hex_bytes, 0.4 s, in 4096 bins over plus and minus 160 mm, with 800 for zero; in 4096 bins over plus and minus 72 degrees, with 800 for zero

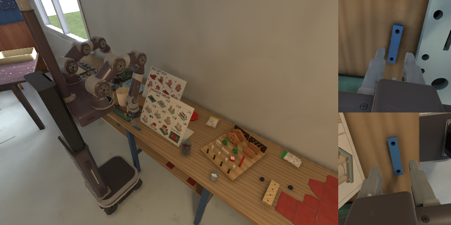R -249 928 956, 0 100 -1, -61 -1 -79, 42. L -482 929 1434, 0 100 -1, 69 1 72, 29. Base. Camera 993, 0 65 76, 100 0 0

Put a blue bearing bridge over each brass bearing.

7FA8218A88007F380E8E27F67FF8A57F98077F9B1F800800800
